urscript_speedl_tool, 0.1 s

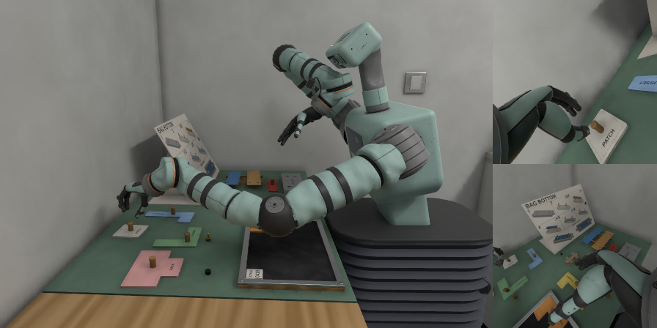R 123 182 1002, -54 70 -47, -34 33 88, 81, tips 13 -10 103, 18 89 104, 3 90 105. L -318 366 891, -33 93 14, 87 36 -35, 27, tips 12 -19 104, 20 -59 105, 6 -59 105. Base. Camera 433, 0 25 97, 100 0 0

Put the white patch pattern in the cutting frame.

speedl(in_tool([0.000, 0.000, 0.000, 0.00, 0.00, 0.00]), a=5) # right
rq_move(0) # right
set_thumb([0.000, 0.000, 0.000]) # right
set_index([0.000, 0.000, 0.000]) # right
set_middle([0.000, 0.000, 0.000]) # right
speedl(in_tool([0.009, 0.011, 0.090, 0.00, 0.00, 0.00]), a=5) # left
rq_move(169) # left
set_thumb([0.000, 0.000, 0.000]) # left
set_index([0.000, 0.000, 0.000]) # left
set_middle([0.000, 0.000, 0.000]) # left
set_base([0.000, 0.000, 0.00])
